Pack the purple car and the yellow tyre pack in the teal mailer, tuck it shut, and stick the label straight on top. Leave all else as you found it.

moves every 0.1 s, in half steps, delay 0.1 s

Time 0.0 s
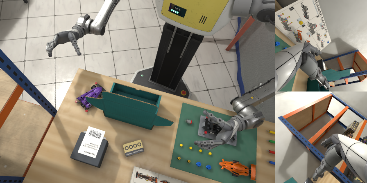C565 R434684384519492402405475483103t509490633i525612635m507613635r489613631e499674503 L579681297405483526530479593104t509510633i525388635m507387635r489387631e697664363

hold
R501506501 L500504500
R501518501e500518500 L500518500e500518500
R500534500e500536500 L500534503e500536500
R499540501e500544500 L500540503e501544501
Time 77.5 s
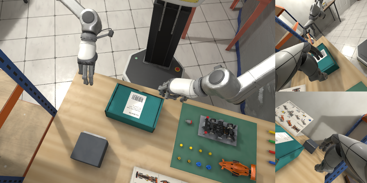C565 R466685353496588453492453412059t512513634i526589635m507589635r489544571e413643466 L552677329499600497594500466059t512487634i526411635m507412635r489456571e641580350

done
